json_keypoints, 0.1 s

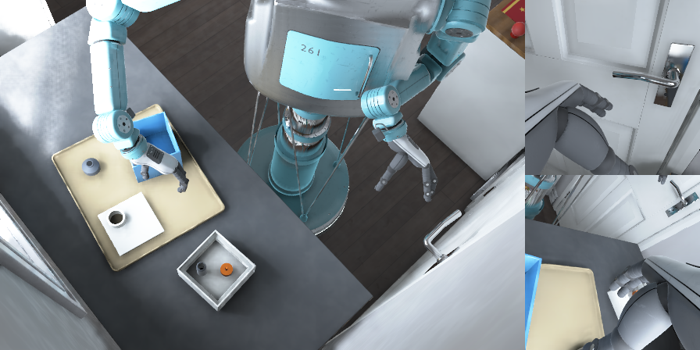R 359 -337 144, 17 -1 -98, 6 100 0, 78, tips 15 0 124, 21 93 125, 4 94 125. L 308 242 259, 69 0 -72, 1 -100 0, 96, tips 15 12 123, 21 -106 124, 4 -106 125. Base. Camera 866 -72 1460, -40 -2 -92, -19 98 7
{"right": {"points": [338.1, -335.9, 262.3, 355.9, -385.7, 144.0, 362.2, -287.8, 144.4], "thumb": [14.7, 0.4, 123.9], "index": [21.2, 93.1, 125.2], "middle": [3.5, 93.8, 125.0]}, "left": {"points": [224.8, 241.9, 345.9, 308.3, 184.4, 259.3, 307.5, 300.4, 259.3], "thumb": [15.1, 11.9, 123.1], "index": [21.2, -105.6, 124.3], "middle": [4.1, -106.1, 125.3]}, "base": [0.0, 0.0, 0.000]}

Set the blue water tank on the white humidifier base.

{"right": {"points": [314.3, -362.9, 263.4, 345.6, -409.1, 146.2, 335.7, -310.9, 146.4], "thumb": [14.8, 0.3, 123.9], "index": [21.1, 93.8, 124.9]}}
